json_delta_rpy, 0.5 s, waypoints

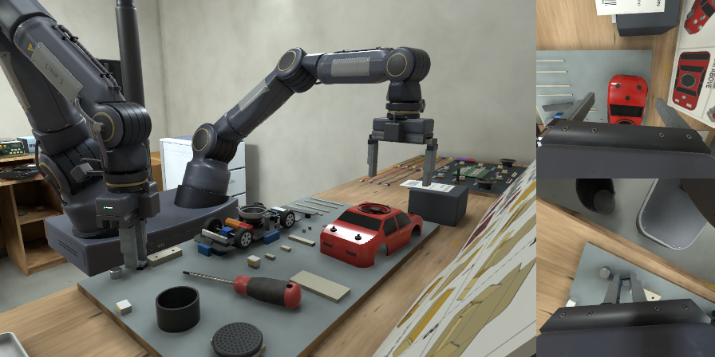R 356 -234 33, 1 0 -100, -52 86 0, 17. L 622 228 132, 0 0 -100, 99 -10 0, 110. Base. Camera 882 -495 298, -64 74 -23, 76 65 -1

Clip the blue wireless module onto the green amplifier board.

{"right": {"position": {"x": 0.7, "y": 0.1, "z": 11.4}, "rotation": {"roll": 0.0, "pitch": 0.3, "yaw": -0.2}, "grip": 0.00}, "left": {"position": {"x": -0.1, "y": 0.0, "z": 0.0}}, "base": {"forward": 0.0, "left": 0.1, "turn_left": 0.0}}
